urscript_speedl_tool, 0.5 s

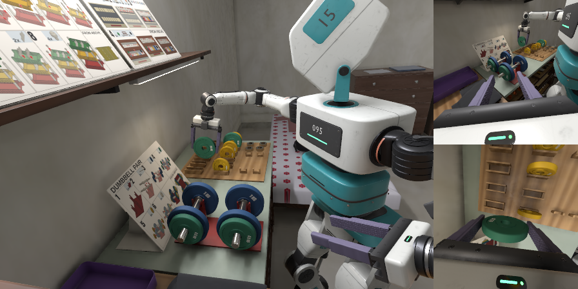R -114 525 1187, -18 98 5, 95 19 -24, 119. L 202 410 428, -59 30 75, 78 0 62, 64. Base. Camera 695, -4 40 92, 99 10 0

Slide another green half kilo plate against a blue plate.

speedl(in_tool([-0.216, 0.085, 0.054, -0.10, 0.00, -0.02]), a=5) # right
rq_move(48) # right
speedl(in_tool([0.000, 0.000, 0.000, 0.00, 0.00, 0.00]), a=5) # left
rq_move(128) # left
set_base([0.000, 0.000, 0.000])
